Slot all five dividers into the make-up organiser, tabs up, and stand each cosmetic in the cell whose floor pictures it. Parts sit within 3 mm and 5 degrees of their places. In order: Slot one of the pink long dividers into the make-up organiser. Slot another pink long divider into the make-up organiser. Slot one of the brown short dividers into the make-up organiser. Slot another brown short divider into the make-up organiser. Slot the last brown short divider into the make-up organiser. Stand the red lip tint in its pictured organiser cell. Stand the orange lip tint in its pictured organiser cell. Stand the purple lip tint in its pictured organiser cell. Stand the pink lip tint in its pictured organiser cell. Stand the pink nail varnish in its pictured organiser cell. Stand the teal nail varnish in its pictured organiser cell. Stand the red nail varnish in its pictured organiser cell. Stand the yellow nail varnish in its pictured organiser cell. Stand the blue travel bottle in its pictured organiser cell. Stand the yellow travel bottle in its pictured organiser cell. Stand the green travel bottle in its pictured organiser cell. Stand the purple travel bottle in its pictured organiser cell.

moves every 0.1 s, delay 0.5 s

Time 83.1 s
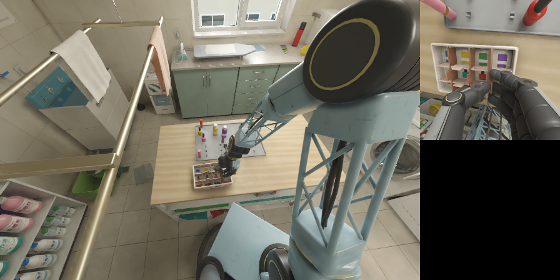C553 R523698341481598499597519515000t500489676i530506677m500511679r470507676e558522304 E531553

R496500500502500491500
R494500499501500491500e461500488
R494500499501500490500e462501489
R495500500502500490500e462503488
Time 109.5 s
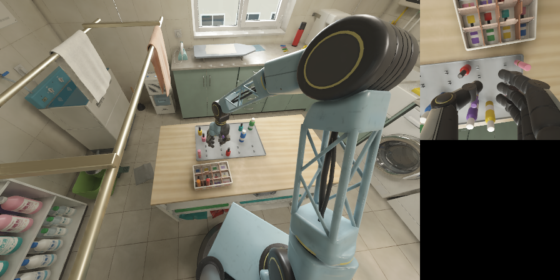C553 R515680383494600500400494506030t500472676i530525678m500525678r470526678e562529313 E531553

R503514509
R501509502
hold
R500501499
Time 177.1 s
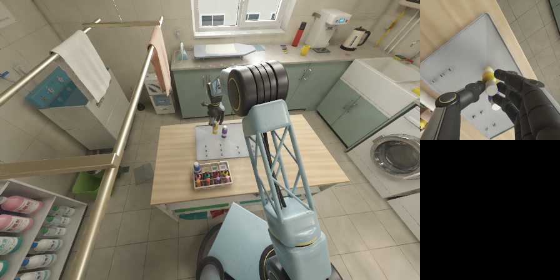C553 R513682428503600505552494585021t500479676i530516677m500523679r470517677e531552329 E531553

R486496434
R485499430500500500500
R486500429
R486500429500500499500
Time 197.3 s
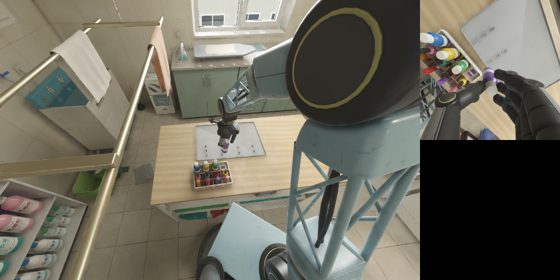C553 R526666370504600507552492585021t500479676i530516678m500523679r470519677e543514287 E531553

R501505499
R500501500
hold
hold
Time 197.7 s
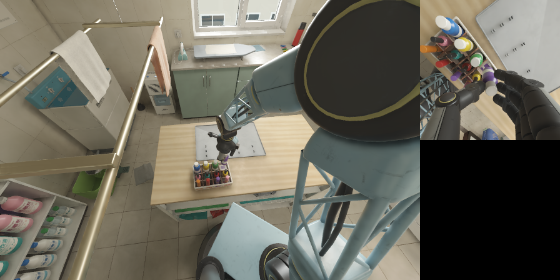C553 R525674355504600507552492585021t500479676i530516678m500523679r470518677e542513283 E531553

hold
hold
hold
R500504499
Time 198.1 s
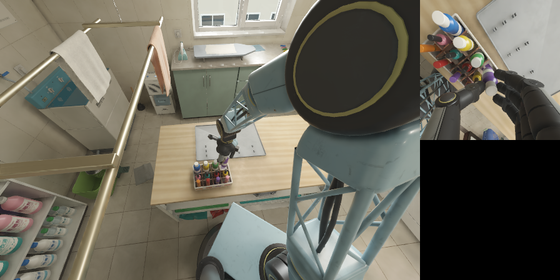C553 R525677355504600506552493585021t500479676i530516678m500523679r470518677e541514285 E531553

R499509499501500500500
R499518499
R499523499
R500525500
R500522500
R500516500
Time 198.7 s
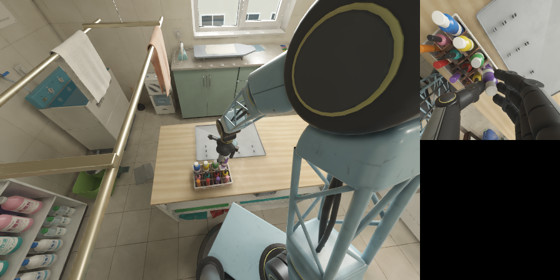C553 R525678355504600506552493585021t500479676i530516678m500523679r470518677e541514285 E531553

R500510500
R500504500
R501502499t500502499m500495498
R501502500t500501500m500498500
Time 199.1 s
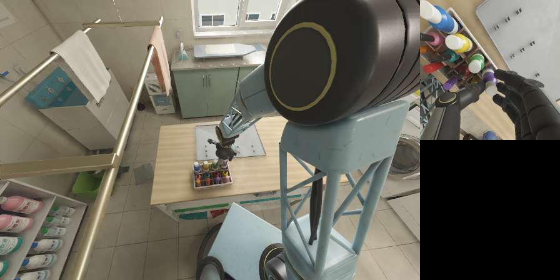C553 R525687355504600507552492585021t500479676i530516678m500523679r470518677e538518291 E531553

Rt500499500m500501500
Ri500501500r500501500
Rt500499500i500502500m500501500r500502500
Rt500499500m500501500
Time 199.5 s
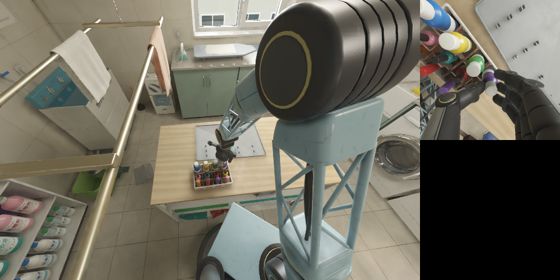C553 R525691355504600507552492585020t500479676i530516678m500522678r470518677e536520295 E531553

Rt500496500i500504500m500503500r500504500
Rt500494500i500507500m500504500r500505500
Rt500495500i500507501m500502500r500505501
hold
Rt500499500m500499500r500502501
hold
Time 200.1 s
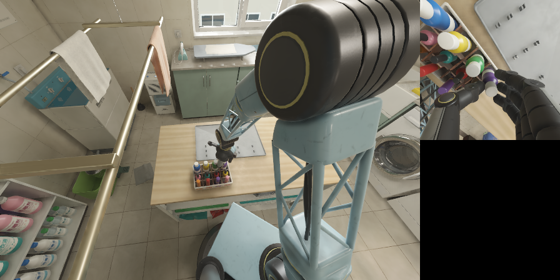C553 R525691355504600507552492585024t500477676i530517678m500524679r470519677e536521296 E531553

Ri500501500r500501500
hold
Rr500501500
hold
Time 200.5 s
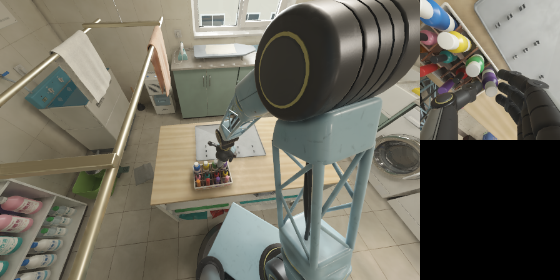C553 R525691355504600507552492585032t500472676i530524678m500527679r470524678e536521296 E531553

R500497499
R500492499
R500485500t500497500i500503500m500503500r500503500
R500478500t500493500i500507500m500506500r500507500
R499475499t500490500i500510500m500509500r500510500
R497474498499500500500t500489500i500511500m500511500r500511500
R495475498498500501500t500491500i500509500m500509500r500509500
R493475498498500501500t500494500
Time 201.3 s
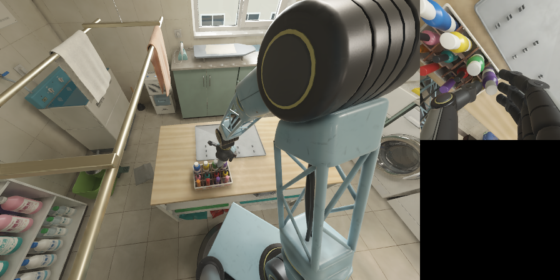C553 R525689354504600507552492585032t500472676i530526678m500526679r470526678e537520294 E531553

R493476496497500501500
R491476495497500501500
R491476496497500502500
R491476496498500502500
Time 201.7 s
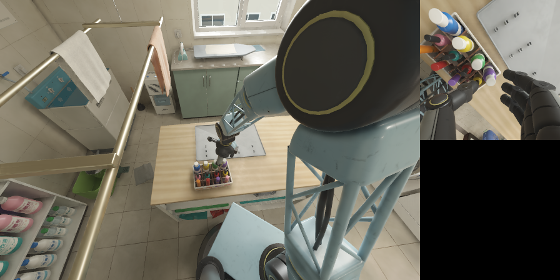C553 R524679354504600506552492585052t500461676i530537679m500537679r470537678e540515287 E531553

R491476496498500501500
R490477496498500501500
R490478496
R490479495
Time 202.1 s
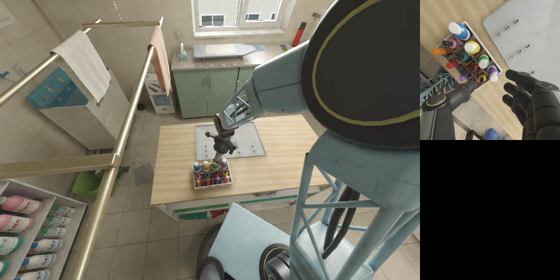C553 R521669353502600503552496585060t500457676i530541678m500540679r470541678e543512280 E531553

R491485495
R493496497
R497503499
hold
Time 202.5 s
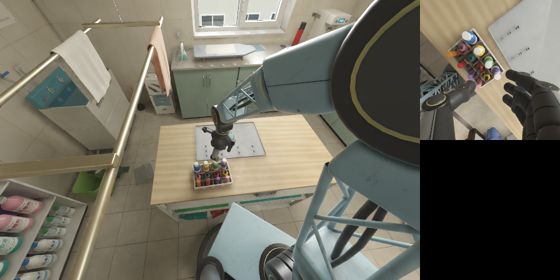C553 R517661351501600501552499586060t500457676i530541678m500541679r470541678e546509274 E531553

hold
hold
hold
hold
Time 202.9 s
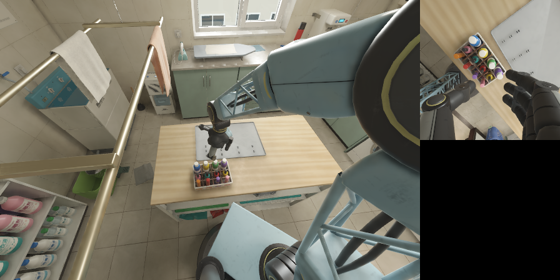C553 R514655349500600501552499586060t500457676i530541678m500541679r470541678e546507270 E531553

hold
hold
hold
hold
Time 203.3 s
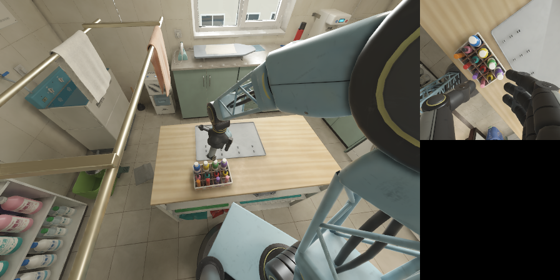C553 R514656349500600500552500586060t500457676i530541678m500541679r470541678e546508271 E531553

hold
hold
hold
hold
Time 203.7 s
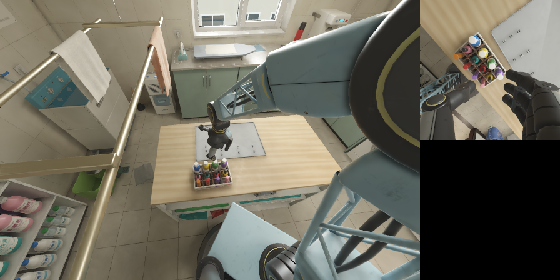C553 R514656349500600500552500586060t500457676i530541678m500541679r470541678e546508271 E531553

hold
hold
hold
hold
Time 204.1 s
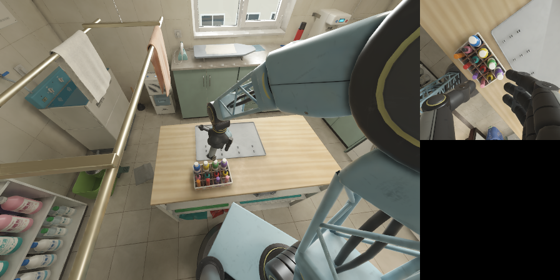C553 R514656349500600500552500586060t500457676i530541678m500541679r470541678e546508271 E531553

done
